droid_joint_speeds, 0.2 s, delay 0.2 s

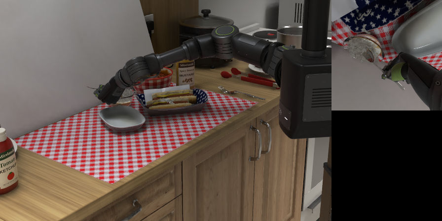R joints 106 61 60 77 45 51 103, 627 -467 82, 58 -81 -1, 27 20 -94, 0, tips 15 42 113, 25 54 111, 6 54 113, -12 48 55, -26 46 51. Torso joints 776. Camera 566 1370 712, -8 -93 -36, -100 10 -2

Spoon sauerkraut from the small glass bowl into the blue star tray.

[0.05, 0.11, -0.01, 0.10, -0.02, -0.01, -0.06, 1.00, 0.000, 0.000, 0.000, 0.000, 0.000, 0.000, 0.000, 0.000, 0.000, 0.000, 0.000, 0.000, 0.000, 0.000, 0.000, 0.000]
